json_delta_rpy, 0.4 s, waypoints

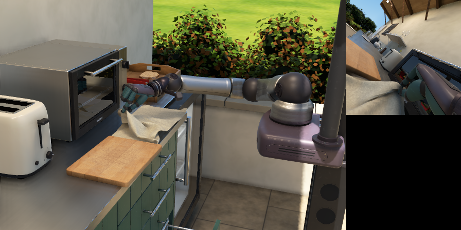R 638 86 990, 46 56 -68, 29 64 72, 0, tips 12 35 125, 17 49 125, 6 45 63, -10 43 55, -22 42 51. Camera 30 1467 1535, 27 -90 -35, -95 -30 3

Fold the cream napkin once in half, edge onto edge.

{"arm": {"position": {"x": 3.9, "y": 2.6, "z": -11.7}, "rotation": {"roll": -2.1, "pitch": 0.5, "yaw": 1.0}, "thumb": {"thumb_x": 4.0, "thumb_y": 14.2, "thumb_z": -4.3}, "index": {"index_x": 2.3, "index_y": -12.1, "index_z": -4.6}, "middle": {"middle_x": 0.0, "middle_y": -0.5, "middle_z": 0.3}, "ring": {"ring_x": -0.4, "ring_y": -0.4, "ring_z": 0.2}, "little": {"little_x": 0.6, "little_y": -0.3, "little_z": 0.3}}}
